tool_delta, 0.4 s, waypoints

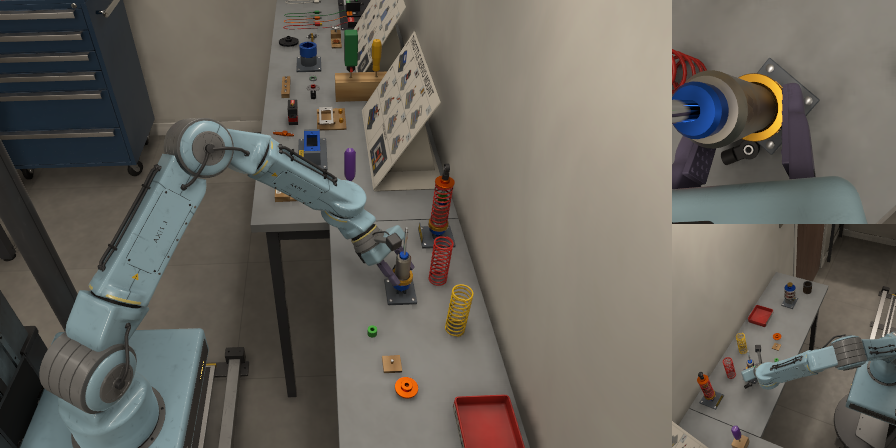R 116 854 778, 57 69 -45, -62 0 -78, 44. Camera 918, -1 67 74, 100 1 0

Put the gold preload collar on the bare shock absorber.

R500500501500501500512
